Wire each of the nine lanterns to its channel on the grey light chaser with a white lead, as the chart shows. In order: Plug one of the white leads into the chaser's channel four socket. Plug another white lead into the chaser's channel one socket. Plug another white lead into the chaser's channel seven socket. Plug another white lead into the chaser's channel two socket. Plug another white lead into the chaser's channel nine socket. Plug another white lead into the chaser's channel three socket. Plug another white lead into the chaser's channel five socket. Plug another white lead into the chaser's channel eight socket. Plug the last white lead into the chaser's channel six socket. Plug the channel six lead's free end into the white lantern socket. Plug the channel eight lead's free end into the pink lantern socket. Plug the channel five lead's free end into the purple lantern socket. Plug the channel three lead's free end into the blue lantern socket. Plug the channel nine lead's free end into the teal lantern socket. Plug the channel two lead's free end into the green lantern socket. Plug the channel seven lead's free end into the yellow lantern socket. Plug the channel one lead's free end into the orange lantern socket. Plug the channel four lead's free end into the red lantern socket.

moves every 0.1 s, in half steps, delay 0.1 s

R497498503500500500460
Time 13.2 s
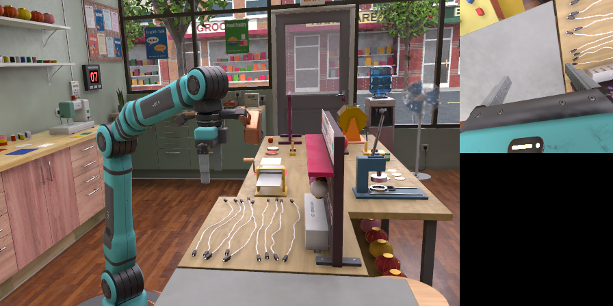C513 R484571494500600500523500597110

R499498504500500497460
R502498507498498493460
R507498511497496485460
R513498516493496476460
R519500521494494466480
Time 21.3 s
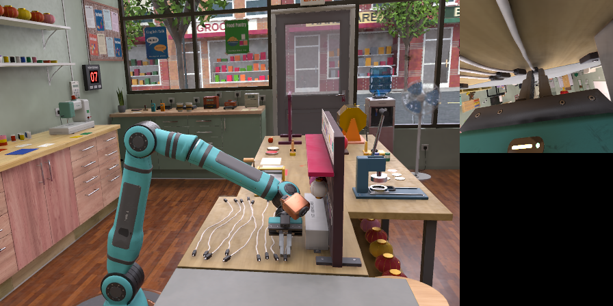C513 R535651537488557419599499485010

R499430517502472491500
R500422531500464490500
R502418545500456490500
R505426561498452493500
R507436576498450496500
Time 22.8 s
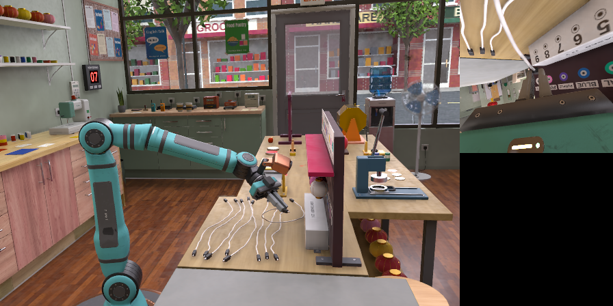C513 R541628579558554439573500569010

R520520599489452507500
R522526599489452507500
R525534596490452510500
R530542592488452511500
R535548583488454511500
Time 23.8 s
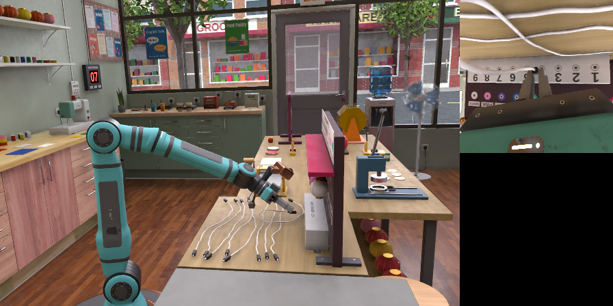C513 R554643611578555472520520596010

R514508501499494502500
hold
hold
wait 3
R501498498
R507498498
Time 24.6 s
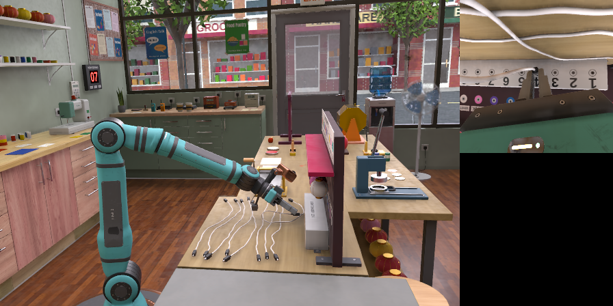C513 R557645612579556475516521596010

R513498497
R519498495
R522496495
R525496495
R522496495
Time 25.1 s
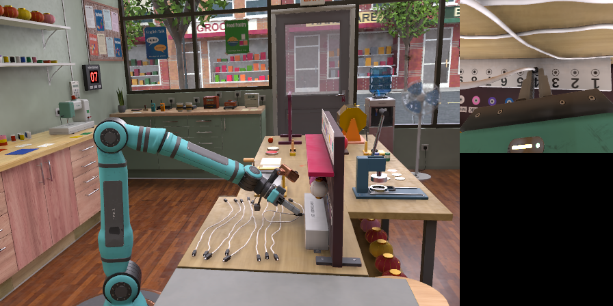C513 R559645611579556475516521596010

R519496495
R517496496
R511496496500500497500
hold
hold
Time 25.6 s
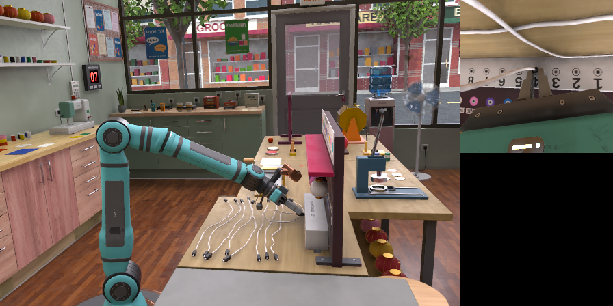C513 R561645611578557474517521596010

R515496494
R519496495
hold
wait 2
R508496496
R498498499
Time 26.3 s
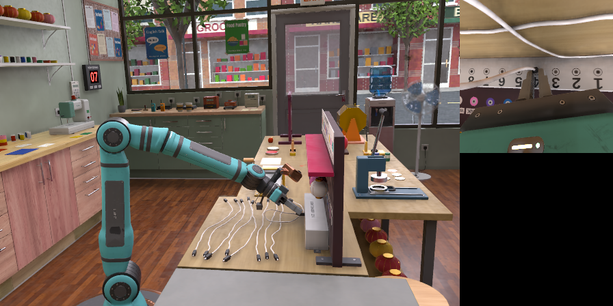C513 R561645611577558474517521596010

R497498497
R497496497
R497496497
hold
hold
R497496497500502500512
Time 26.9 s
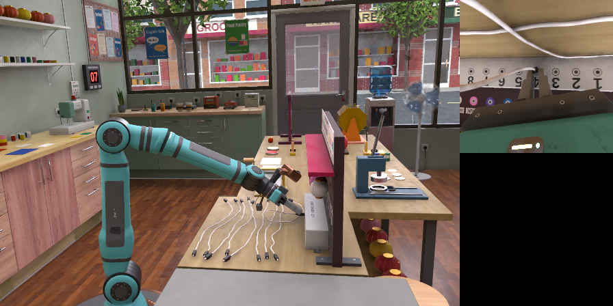C513 R561645611579556475516521596010

hold
hold
hold
R497496500
R493494502500498497500
R483488502500500497500
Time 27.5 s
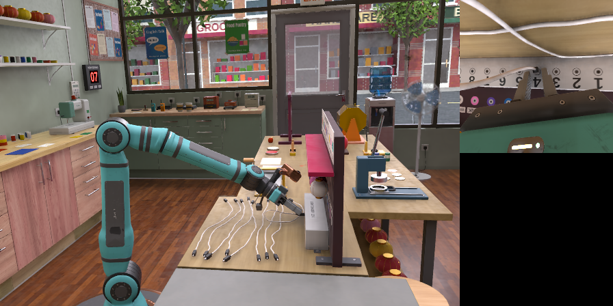C513 R561645611578556474517521596022

R472480500503504497500
R459472493505512497500
R447468482508520496500
R438466465509530495500
R432468447512538495500
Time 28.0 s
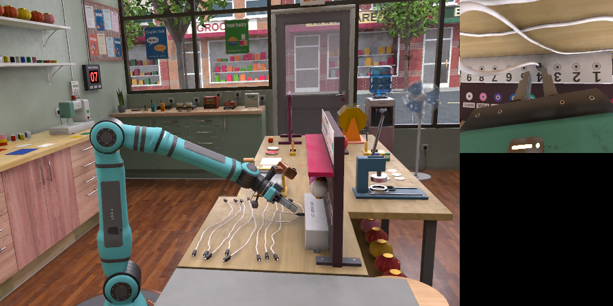C513 R555641610578555471522518596022

R435476431512546495500
R438482421512548495500
R445486413511550496500
R449488411511550496500
R453492409508550496500
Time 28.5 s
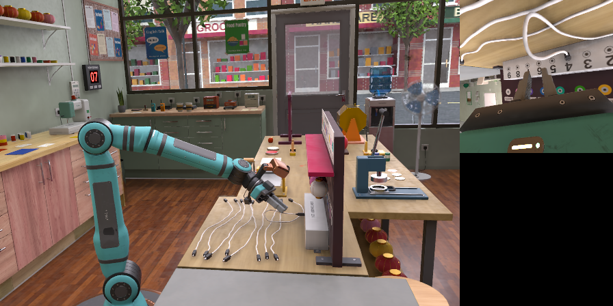C513 R543637597569556454550509586022

R454496411508550496500
R457500410505552497500
R459500412505552497500
R462504411505552497500
R463504413504552498500
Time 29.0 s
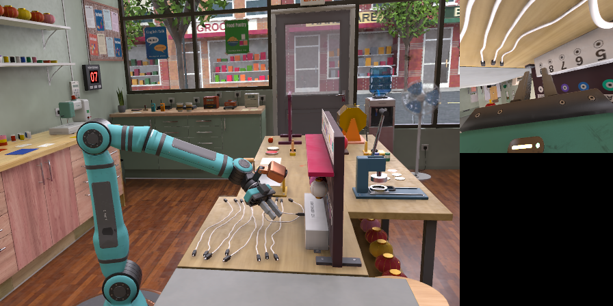C513 R534636579552557437576503565022

R463506413503552497500
R465508414501552498500
R466514415500552497500
R468518416498552499500
R471520419498550499500
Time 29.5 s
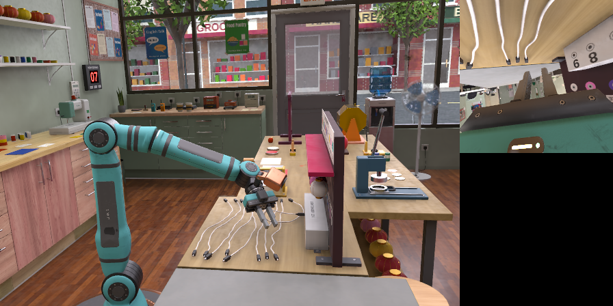C513 R527638562528559424594499534022

R475524423497548500500
R479524431497544500500
R483526439497536503500
R487520453497526503500
R490514465
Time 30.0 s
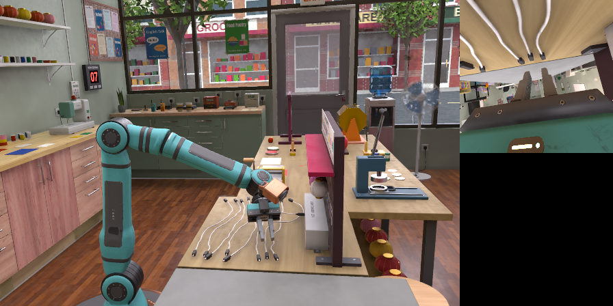C513 R522643547503558418600499503022

R492506478
hold
hold
hold
hold
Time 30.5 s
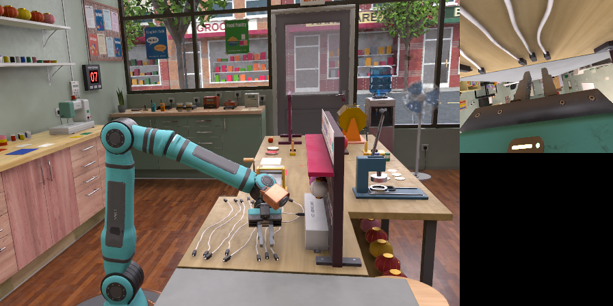C513 R521645543497557418600500496022

hold
R500504500500500500496
R500508500
R497516500
R497522500
R497524500500500497500
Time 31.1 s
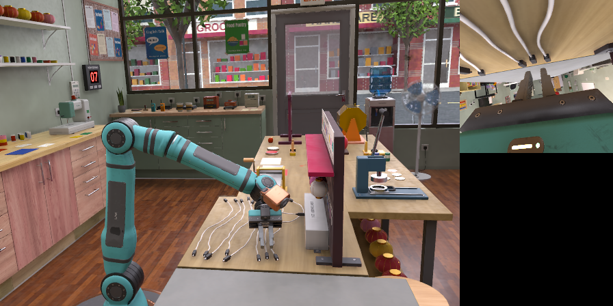C513 R521646543497557418600501496018

R499526502
R497522500
R497518500
hold
hold
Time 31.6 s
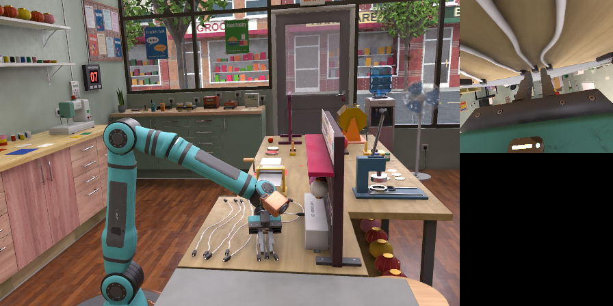C513 R521652543497557418600499496018

hold
R499498502
hold
hold
R498498499500500500482
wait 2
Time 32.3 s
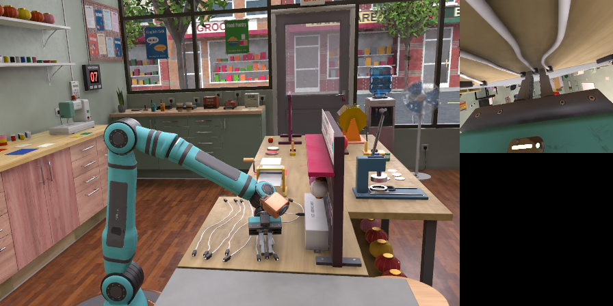C513 R521652543497557418600499496011

hold
R499494502
R499490502501498498500
R499476502501496496500
R497458500501492493500
R499436504500488487500
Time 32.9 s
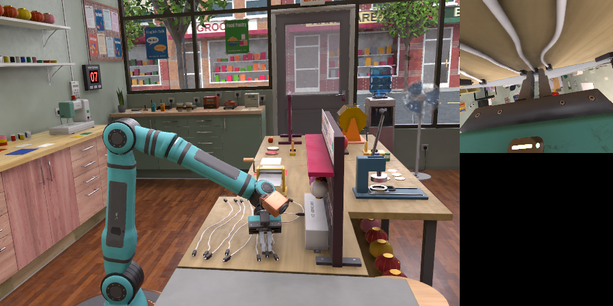C513 R521650543499557418600498498010

R501414511501480483500
R507400529501472480500
R512394549501464480500
R518400572500460482500
R526410594498454483500
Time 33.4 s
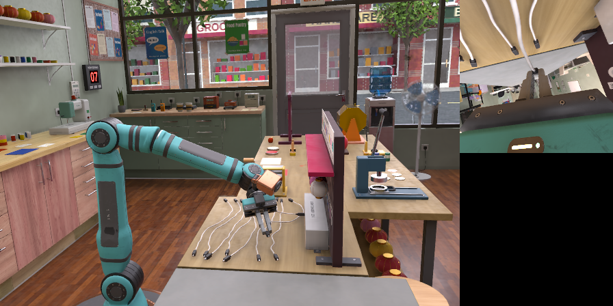C513 R523633548519557420598487514010

R532428612497450487500
R535446624498448490500
R539462633497448495500
R539476638497448497500
R542488641496446499500
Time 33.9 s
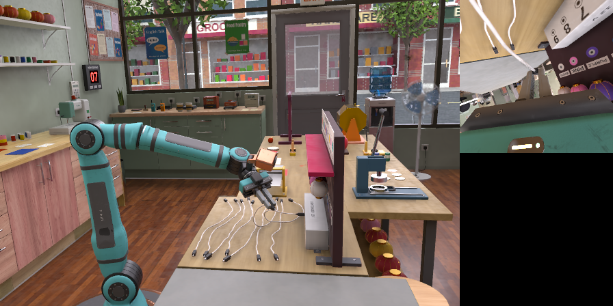C513 R530621571549553430587481546010

R542498644496446502500
R544508645496448502500
R547516645495448503500
R548524643493450505500
R549530642493450505500
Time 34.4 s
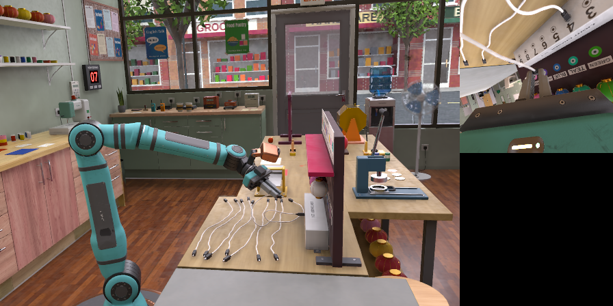C513 R539621599569551450565485574010

R551538640492452506500
R550546637492452506500
R554556630491454508500
R556568621492456509500
R557574604491460511500
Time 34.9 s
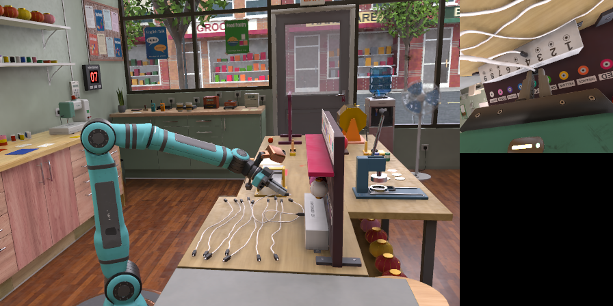C513 R549630627580553471538493592010

R556576583492466509500
R553568559494472508500
R546554535495480506500
R534536518496488505500
R523518506
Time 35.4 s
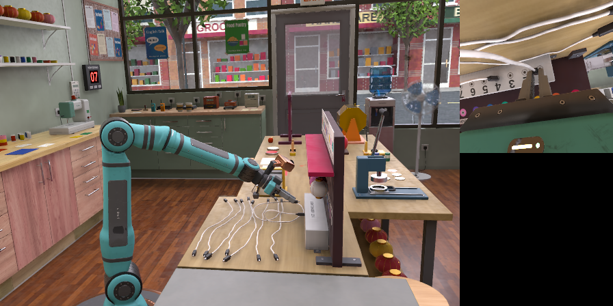C513 R560643641581556485519500598010

R513506500
hold
R501498498
hold
hold
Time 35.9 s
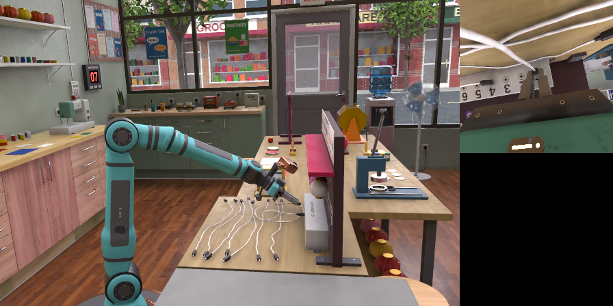C513 R563645641581557485517500598010

hold
R501498498
R505496497
R514496496
R518496494502498501500
R522498495
R524498493
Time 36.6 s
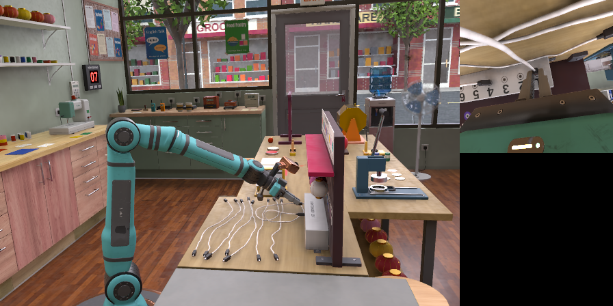C513 R565645641581557486517500599010

R526498493
R525498495
hold
R519498495
hold
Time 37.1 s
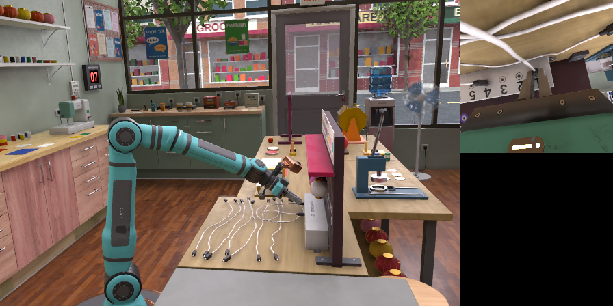C513 R566645641580559486517500599010

hold
R508498496
R498498499
R497498497
R497498497
hold
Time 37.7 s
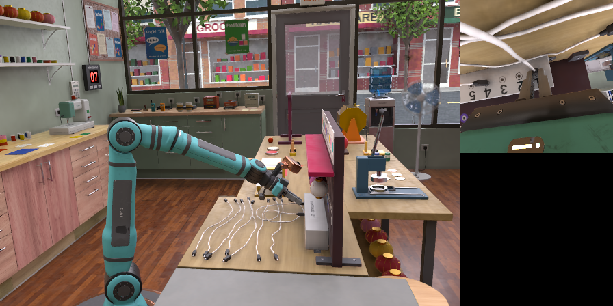C513 R566645641581558487516500599010

hold
R500498497500500500512
hold
hold
hold
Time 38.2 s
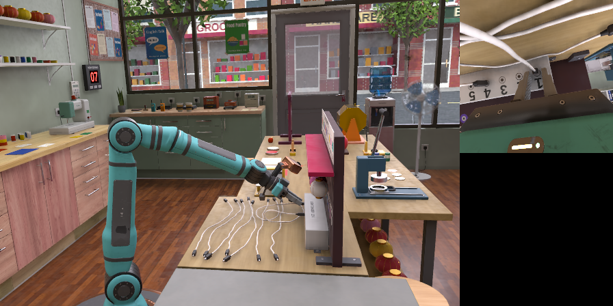C513 R566645641581558487516500599022

R493494499
R490492500
R481486498501502498500
R472480493501504498500
R457472477503508497500
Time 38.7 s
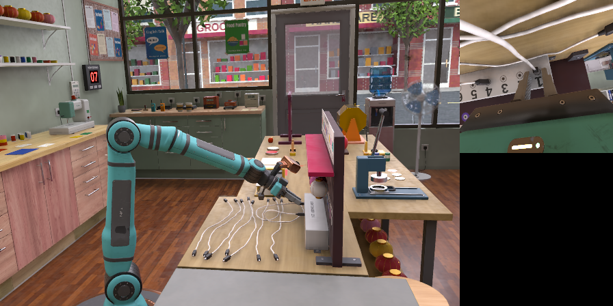C513 R565644641581557487517500599022

R443466459503516497500
R435464431503524497500
R431468404504534498500
R433474383504540498500
R439480370503544500500
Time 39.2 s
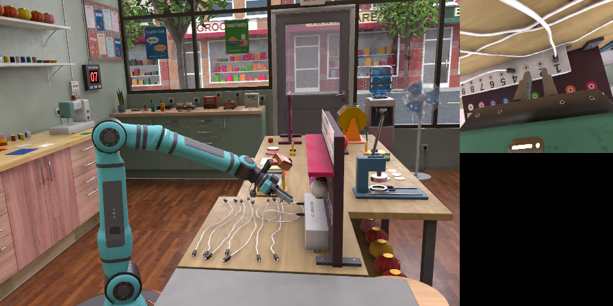C513 R554639629579556476531497595022

R442486362503546500500
R446490357502548501500
R450494356502550501500
R453496355502552501500
R455500357502554501500
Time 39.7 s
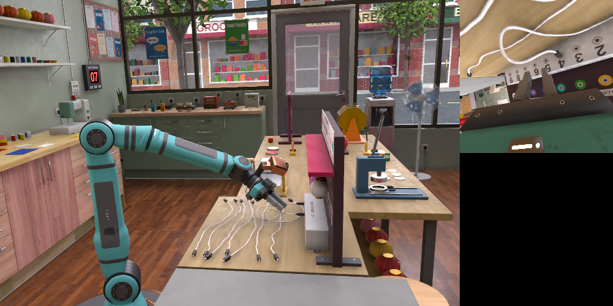C513 R543636602568557454559495581022

R455500357500554500500
R459504358499554502500
R461506359499552502500
R464510361497552503500
R465514363497552503500
